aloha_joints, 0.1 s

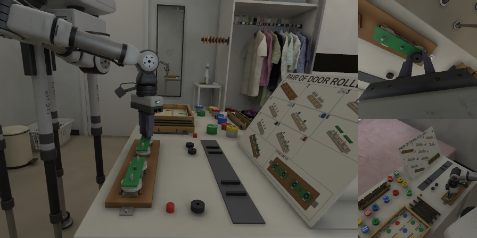R joints 96 106 -96 133 -82 75 156, 542 -177 58, 0 0 -100, -86 52 0, 27. Torso joints 557. Base. Camera 792 -794 274, -22 94 -25, 97 23 4
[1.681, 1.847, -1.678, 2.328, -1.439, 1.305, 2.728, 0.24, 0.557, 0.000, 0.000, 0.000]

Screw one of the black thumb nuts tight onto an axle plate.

[1.684, 1.827, -1.669, 2.329, -1.449, 1.326, 2.302, 0.38, 0.556, 0.000, 0.000, 0.000]
